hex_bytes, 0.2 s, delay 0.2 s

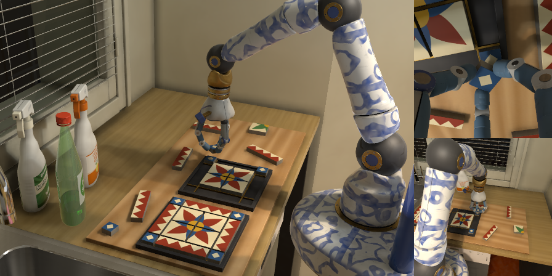R 46 652 1231, -2 100 -3, -47 2 88, 25, tips 0 -17 145, 19 10 146, -21 11 146. Base. Camera 725, 2 45 89, 100 -4 0

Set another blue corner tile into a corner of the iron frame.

A46714857890823511ED3800800800800800800800800800800800800
